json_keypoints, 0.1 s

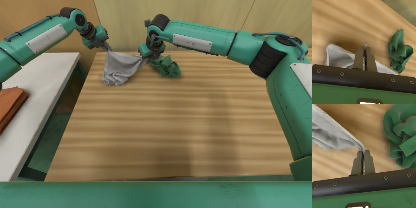R 726 42 921, 35 25 -90, 54 -84 -3, 4. L 802 247 942, 41 -34 -85, 15 -89 43, 4. Base. Head 0 52. Camera 132 1 1336, 61 0 -79, 0 -100 0
{"right": {"points": [683.9, 11.7, 1029.2, 719.0, 52.2, 921.2, 732.1, 31.8, 920.5]}, "left": {"points": [752.3, 287.9, 1043.3, 803.5, 236.4, 947.1, 799.9, 258.2, 936.6]}, "base": [0.0, 0.0, 0.000], "head": [-0.001, 0.907]}

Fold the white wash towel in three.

{"right": {"points": [667.1, -4.0, 1060.2, 702.4, 36.0, 952.2, 713.2, 19.2, 951.4]}, "left": {"points": [724.0, 291.7, 1070.6, 773.8, 243.0, 972.4, 769.7, 260.4, 963.6]}, "head": [-0.003, 0.907]}
